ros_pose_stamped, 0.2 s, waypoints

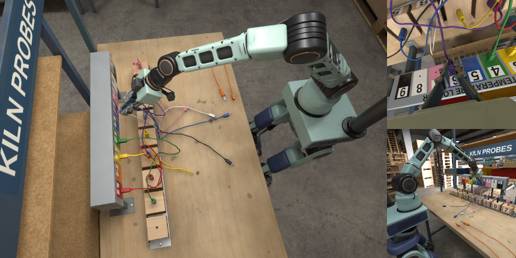R 750 -62 217, 64 0 -77, 0 100 0, 12. Base. Camera 615 405 1008, -11 -40 -91, -98 17 4
pose: {position: {x: 0.7503, y: -0.0621, z: 0.2168}, orientation: {x: 0.001, y: 0.941, z: 0.001, w: 0.339}}
gripper: {position: 0.0119}
base: {forward: 0.0000, left: 0.0000, turn_left: 0.000}

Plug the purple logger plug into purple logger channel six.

pose: {position: {x: 0.7575, y: -0.0617, z: 0.2157}, orientation: {x: 0.001, y: 0.940, z: 0.000, w: 0.342}}
gripper: {position: 0.0000}
